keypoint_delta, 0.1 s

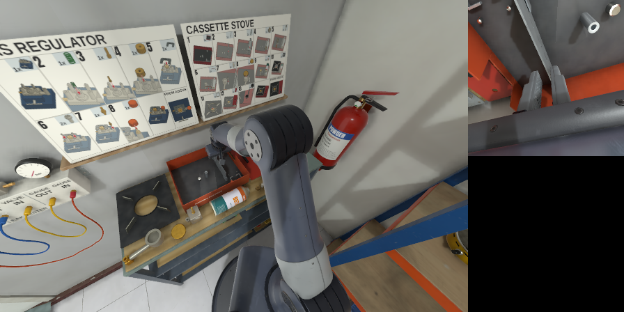R -80 590 515, -14 96 26, -89 0 -46, 16. Base. Camera 1497, 0 75 66, 100 0 0

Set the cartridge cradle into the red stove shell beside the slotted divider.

R508490504541504507463499485
